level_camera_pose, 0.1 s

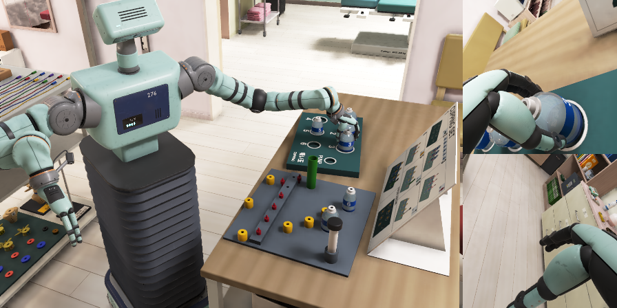R -404 693 792, 0 100 0, 59 0 -81, 81, tips 13 -10 103, 18 89 104, 3 90 105. L 404 857 1446, -1 100 1, -96 0 -27, 51, tips 13 -5 105, 20 -69 105, 5 -68 105. Base. Camera 925, -2 53 85, 100 3 0
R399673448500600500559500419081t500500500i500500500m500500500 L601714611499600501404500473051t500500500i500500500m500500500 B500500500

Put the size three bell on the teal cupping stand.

L601716612499600501404500473036t500486499i499507499m500507498
